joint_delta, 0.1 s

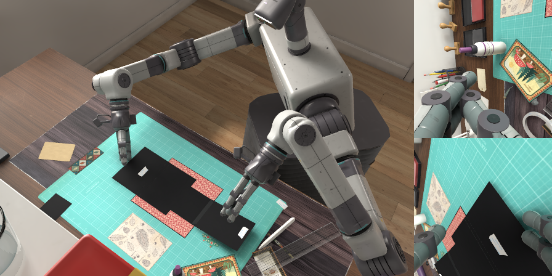R joints 85 9 -50 65 -96 74 -49, 705 136 54, 0 72 -69, -1 -69 -72, 81, tips 0 -49 145, 12 50 147, -12 50 147. L joints -1 73 72 144 -115 113 -122, 454 449 224, 61 46 -65, -51 -39 -76, 0, tips 0 -23 142, 12 -15 155, -12 -16 156. Torso joints 68. Camera 659 868 1029, -18 -61 -77, -98 18 8

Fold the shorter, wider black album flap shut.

R502496509492514506502499t500500501i500499500m500499500 Lt500494495i500502499m500501501
